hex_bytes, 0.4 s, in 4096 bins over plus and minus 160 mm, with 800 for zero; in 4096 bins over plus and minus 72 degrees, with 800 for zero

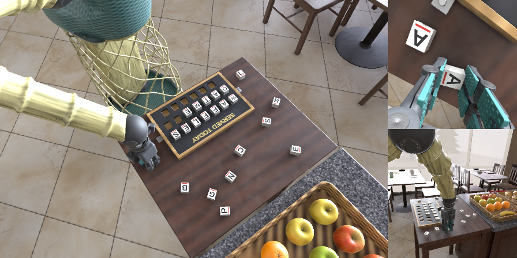R -194 867 330, 1 100 0, 78 -1 -63, 29. Base. Camera 1768, -4 89 46, 100 4 0

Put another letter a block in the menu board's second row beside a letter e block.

9067D16348037FB836D10800800800
